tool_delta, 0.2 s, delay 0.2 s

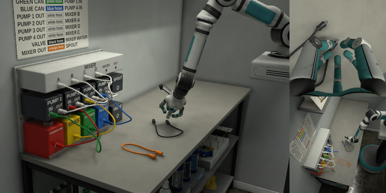R 147 570 1621, -19 80 57, 98 18 8, 30, tips 0 -24 146, 22 -7 146, 14 18 146, -14 18 146, -22 -7 146. Base. Camera 641, 1 29 96, 100 -3 0

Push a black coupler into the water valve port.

R504474496486489512503t500499500i501499501m501501501r499501501l499499501 B500500500
